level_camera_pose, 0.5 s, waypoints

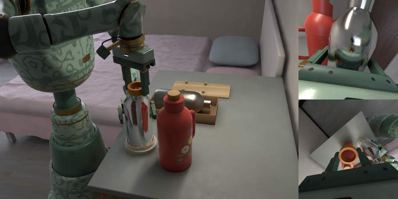R -60 384 721, 2 100 1, -76 1 65, 52. L -79 590 879, 13 1 -99, -99 1 -13, 110. Base. Camera 729, -3 51 86, 100 7 0
R485596430502600501424501565052 L480648470513501401401501487110 B500500500

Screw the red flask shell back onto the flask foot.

R485595436501600500423501564050 L480648474513501401401502487110
